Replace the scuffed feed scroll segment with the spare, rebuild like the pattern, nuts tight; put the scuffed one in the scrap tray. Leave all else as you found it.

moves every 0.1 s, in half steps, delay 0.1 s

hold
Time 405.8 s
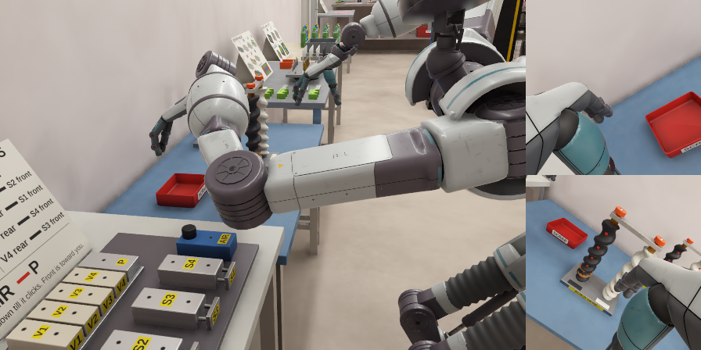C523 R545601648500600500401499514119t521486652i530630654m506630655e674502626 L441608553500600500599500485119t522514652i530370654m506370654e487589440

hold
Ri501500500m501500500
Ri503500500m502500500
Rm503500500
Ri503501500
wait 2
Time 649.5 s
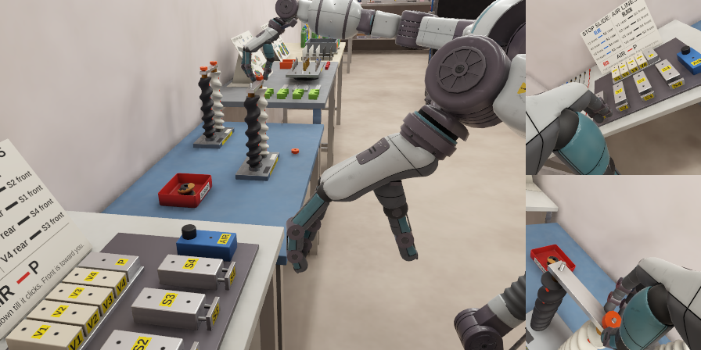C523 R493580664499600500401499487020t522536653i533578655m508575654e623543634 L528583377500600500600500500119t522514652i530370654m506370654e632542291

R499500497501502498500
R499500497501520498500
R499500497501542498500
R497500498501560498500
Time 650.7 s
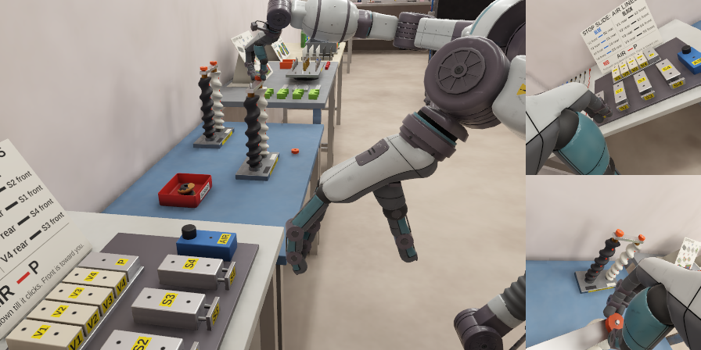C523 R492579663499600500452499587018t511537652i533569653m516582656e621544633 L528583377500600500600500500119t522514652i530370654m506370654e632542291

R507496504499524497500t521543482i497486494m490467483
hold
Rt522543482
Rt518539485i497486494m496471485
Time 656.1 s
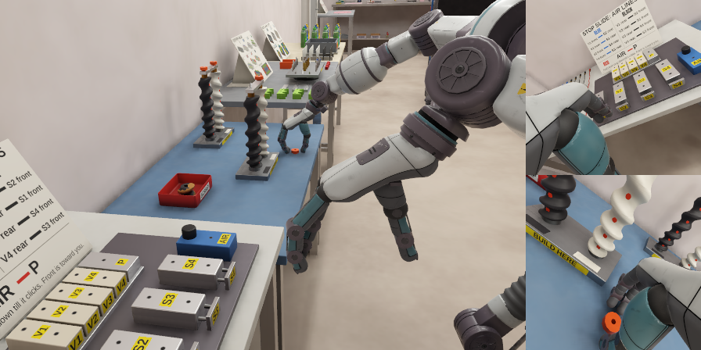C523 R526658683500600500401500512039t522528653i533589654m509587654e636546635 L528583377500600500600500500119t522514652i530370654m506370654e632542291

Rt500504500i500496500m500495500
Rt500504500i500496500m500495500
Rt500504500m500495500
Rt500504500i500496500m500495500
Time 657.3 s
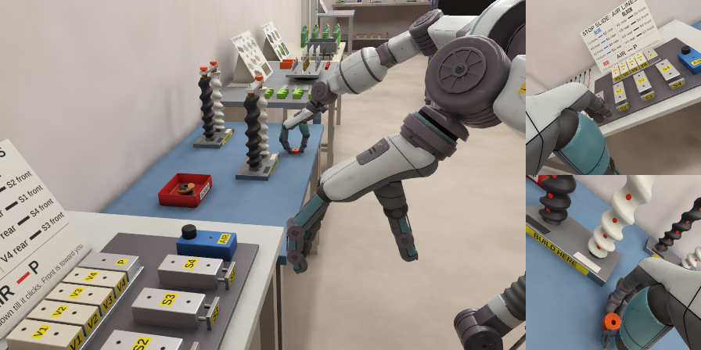C523 R526658682500600500401500512023t521534653i534578655m509579654e637546635 L528583377500600500600500500119t522514652i530370654m506370654e632542291

R500498500t501510498i500497499m500495498
R500496500i499496499m500494498
R500494500
R500490500
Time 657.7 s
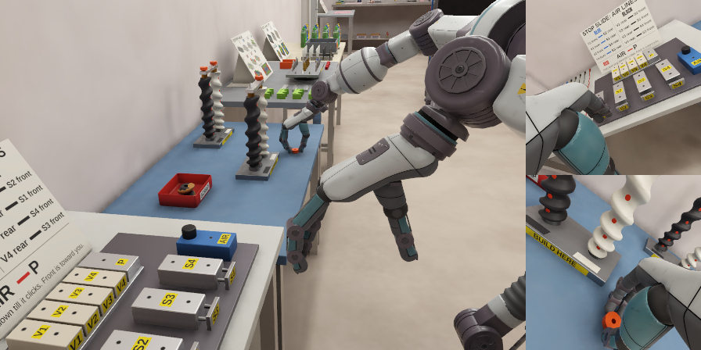C523 R526658682500600500401500512022t522536653i534578654m509579654e637545635 L528583377500600500600500500119t522514652i530370654m506370654e632542291

R500472500
R501448498
R501422494500496500500
R504404489500492500500
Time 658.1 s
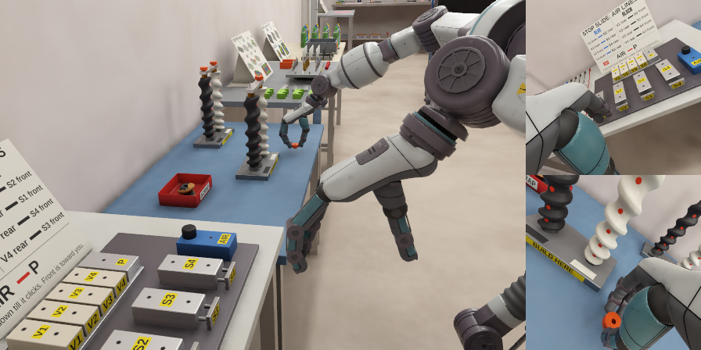C523 R526648682500600500401500511022t522535653i533578654m509579654e641541636 L528583377500600500600500500119t522514652i530370654m506370654e631542291

R506396482500490500500
R507394476498486499500t501511498m499494498
R506394473498484499500t501512497i499495499m499493498
R507394472498484499500t501513497
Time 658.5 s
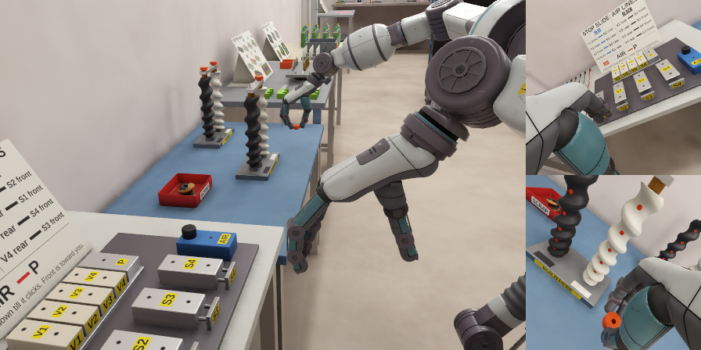C523 R528625677500600501400500502022t522536653i533578654m509579654e650532635 L528583377500600500600500500119t522514652i530370654m506370654e632542291

R504396470498482499500
R498396467498482499500t500512497e525486496
R487398462497482501500e515494497
R478402457498480499500e500500500
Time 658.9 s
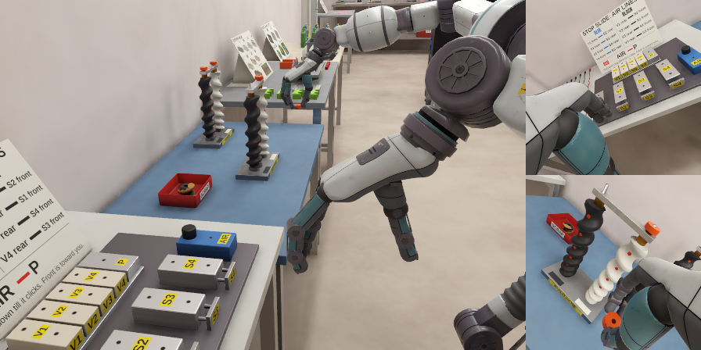C523 R528606671500600501400500491021t522536653i533578654m509579655e655529635 L528583377500600500600500500119t522514652i530370654m506370654e631542291

R466408455498480499500e485510503
R455414451498480499500
R443424446498480499500
R435432444498482499500
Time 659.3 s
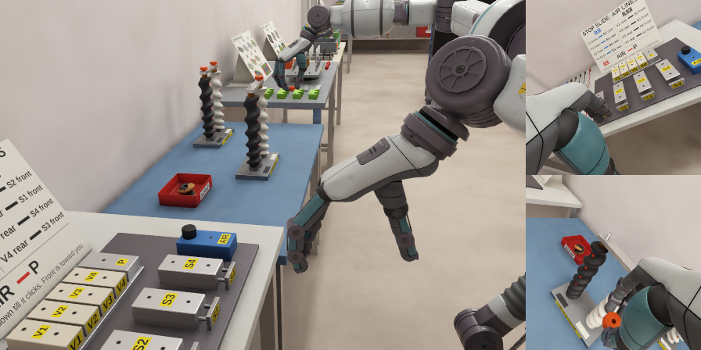C523 R519585660500600501403500475021t522536653i533578654m509579655e650531635 L528583377500600500600500500119t522514652i530370654m506370654e631542291

R426442443498482499500
R422448443500482500500t500508498i500496499m500494498
R419456441500482500500
R419460441500484500500
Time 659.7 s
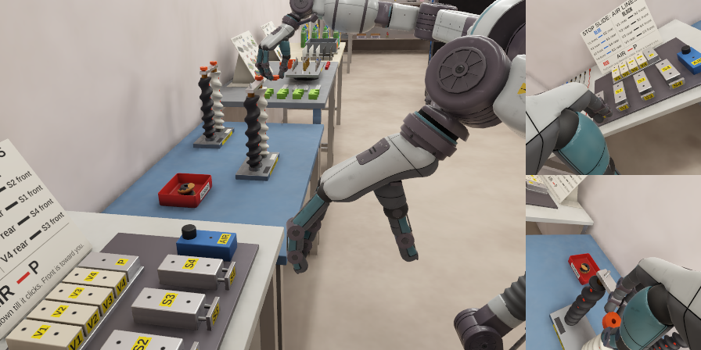C523 R504574648500600500407500463022t522536653i534578654m509579655e633539635 L528583377500600500600500500119t522514652i530370654m506370654e631542291

R420474435500488500500t500509498
R425486434500492500500i499497499
R443498444t500510498i499496499
R464504458t500508498i499497499
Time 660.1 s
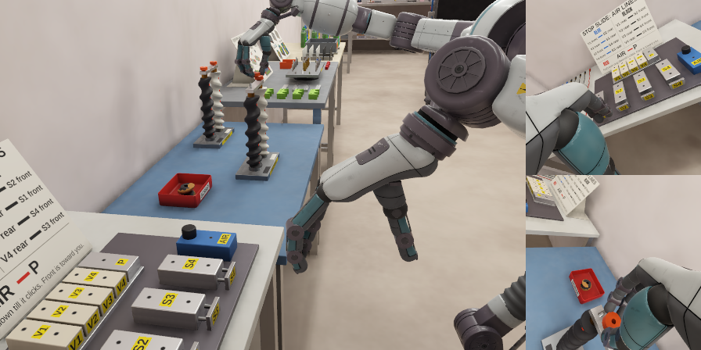C523 R488570635500600500410500457022t522536653i534577654m509579655e616546632 L528583377500600500600500500119t522514652i530370654m506370654e631542291

R483502478
R495500493
hold
hold
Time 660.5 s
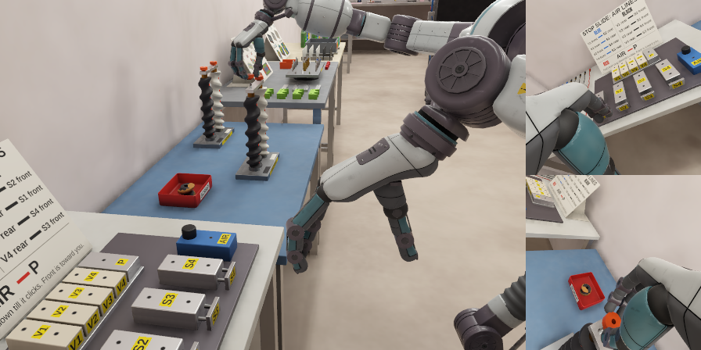C523 R486571632500600500410500457022t522535653i533577654m509579655e614547632 L528583377500600500600500500119t522514652i530370654m506370654e632542291

R504512500503500502500
R507522500507500504500
R505522499
R502518501501500503500
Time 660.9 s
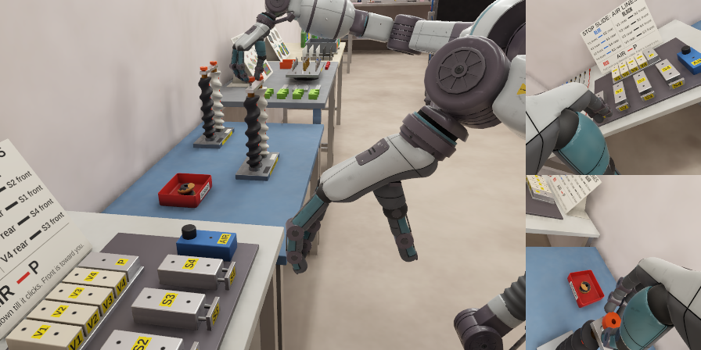C523 R487574632498600503410500457022t522535653i533577654m509579655e618546632 L528583377500600500600500500119t522514652i530370654m506370654e632542291

R500510500
hold
R500500500
hold
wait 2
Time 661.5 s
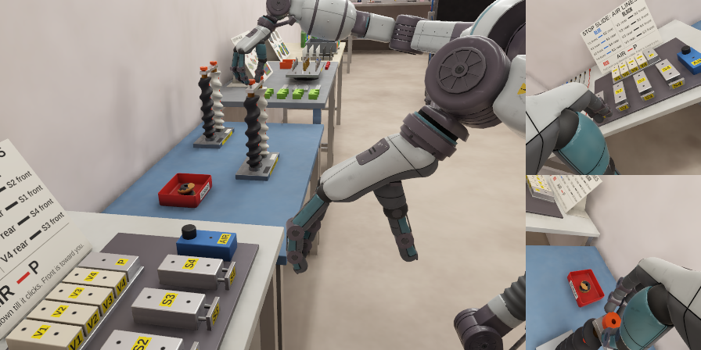C523 R487575632498600503410499457022t522535653i533577654m509579655e618546633 L528583377500600500600500500119t522514652i530370654m506370654e632542291

hold
hold
R500498500
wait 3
R500510500
R501520498500504500500
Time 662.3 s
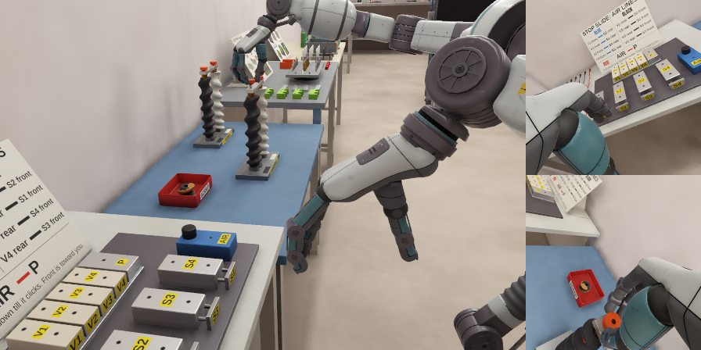C523 R487575632498600503410499457022t522535653i533577654m509579655e618546633 L528583377500600500600500500119t522514652i530370654m506370654e632542291

R498516499500522500500
R498504499500542500500
R499502497502560501500t499510498
R499500497502572501500t500512497i499496499m500493497
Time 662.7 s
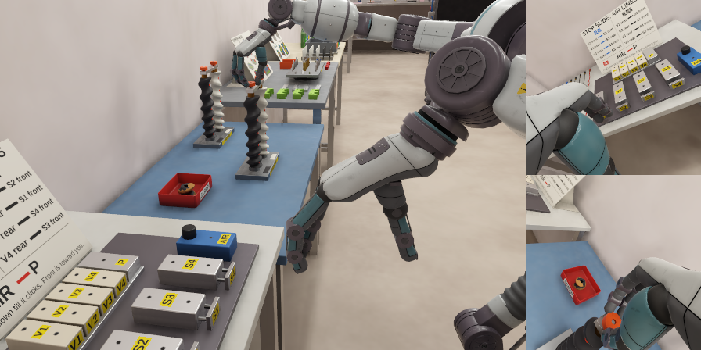C523 R487577632499600503403499476022t521535653i533577654m509578655e623545634 L528583377500600500600500500119t522514652i530370654m506370654e632542291

R499500497502572501500t501513497
R498500499500566500500m500492497
R498498499500544500500
R498498499502518501500
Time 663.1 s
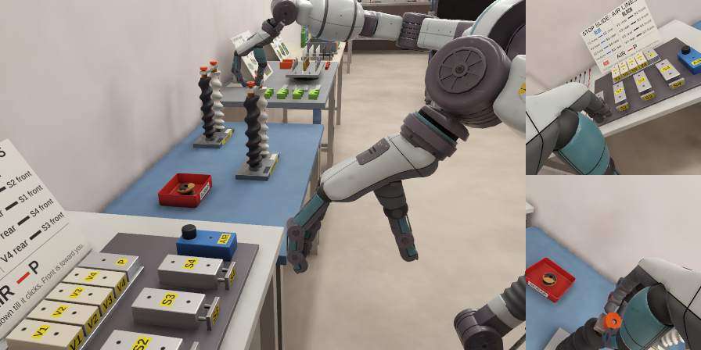C523 R486577632500600503403500525021t520536653i533577654m509579655e624545634 L528583377500600500600500500119t522514652i530370654m506370654e631542291

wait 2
Rt501507498i500498499m500495498
Rt500501500i500499500m500499500
Rt500499500i500501500m500501500
hold
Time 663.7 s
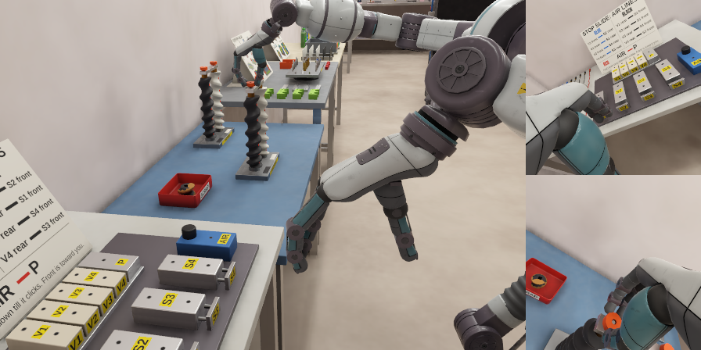C523 R486577632500600504404499528025t520534653i533578654m509580655e624545634 L528583377500600500600500500119t522514652i530370654m506370654e632542291

Rt500499500i500501500m500501500
Ri500502500m500501500
Rt500496500i500505500m500504500
Rt501492500i500509500m500509499
Rt502490500i500511500m500511499
Ri500510500m500509500
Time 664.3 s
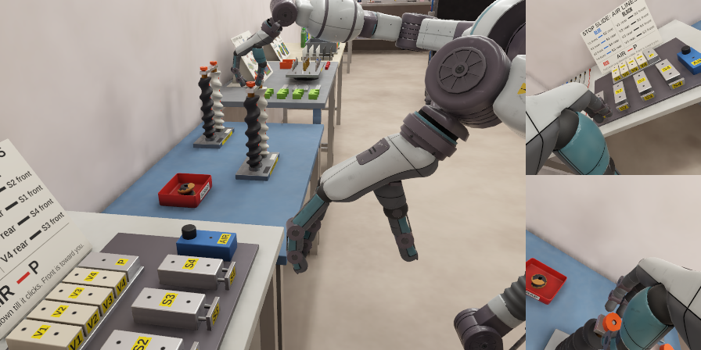C523 R486577632500600504404499528037t520528653i533585654m509587654e623545634 L528583377500600500600500500119t522514652i530370654m506370654e632542291

hold
hold
hold
hold
R495500501498500499500
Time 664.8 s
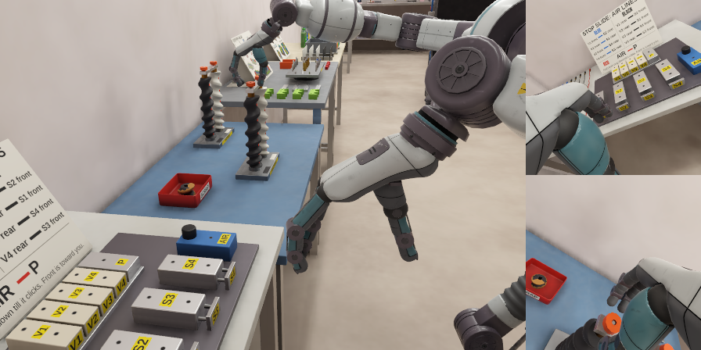C523 R486577632500600504404499528050t521523653i534593654m509593655e623545634 L528583377500600500600500500119t522514652i530370654m506370654e632542291

R483498509496500500500e483500497
R471498506493500500500
R463498488
R459502479
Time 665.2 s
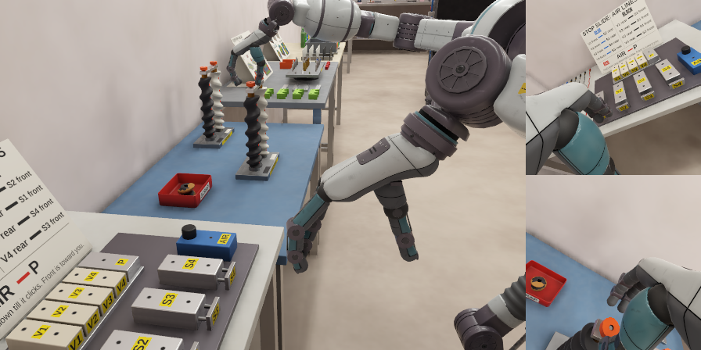C523 R483577632500600500404500528053t520519653i534593654m509593655e618546633 L528583377500600500600500500119t522514652i530370654m506370654e631542291

R453502489t501506500
R456502512t501508500
R468504535t499509499
R488504549t498507499
